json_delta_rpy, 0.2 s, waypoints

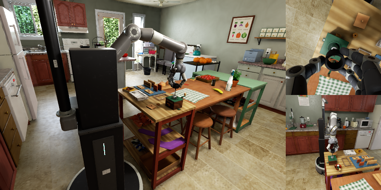R 93 -650 1007, 0 0 -100, 87 49 0, 50, tips 0 -34 175, 30 25 177, 0 40 179, -30 26 177. Base. Camera -796 77 1362, 83 -40 -38, -42 -91 3

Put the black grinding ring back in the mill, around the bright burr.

{"arm": {"position": {"x": -0.6, "y": -0.9, "z": -8.0}, "grip": 0.23, "thumb": {"thumb_x": 0.0, "thumb_y": 10.4, "thumb_z": -2.7}, "index": {"index_x": 0.0, "index_y": -0.8, "index_z": -0.4}, "middle": {"middle_x": 0.0, "middle_y": -15.0, "middle_z": -3.0}, "ring": {"ring_x": 0.0, "ring_y": 0.1, "ring_z": -0.2}}}
